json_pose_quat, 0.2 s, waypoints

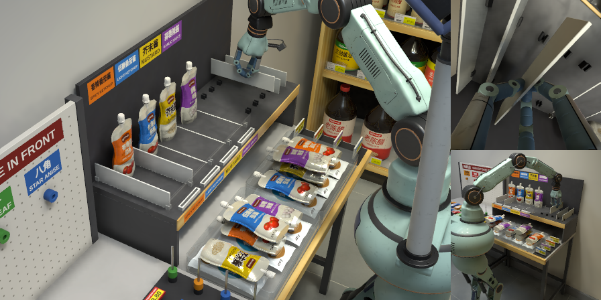R 591 -315 249, 17 -2 -98, 1 100 -2, 0, tips 0 -9 146, 4 4 146, -6 4 145. Base. Camera -100 1261 1214, 34 -72 -60, -89 -46 4
{"arm": {"position": [0.591, -0.315, 0.249], "rotation": [0.087, 0.004, 0.996, -0.010], "gripper": 0.000, "thumb": [0.000, -0.009, 0.146], "index": [0.004, 0.004, 0.146], "middle": [-0.006, 0.004, 0.145]}, "base": [0.000, 0.000, 0.000]}

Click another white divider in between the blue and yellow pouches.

{"arm": {"position": [0.572, -0.279, 0.270], "rotation": [0.086, 0.007, 0.996, -0.002], "gripper": 0.042, "thumb": [0.000, 0.020, 0.124], "index": [-0.028, -0.017, 0.110], "middle": [0.028, -0.017, 0.110]}}
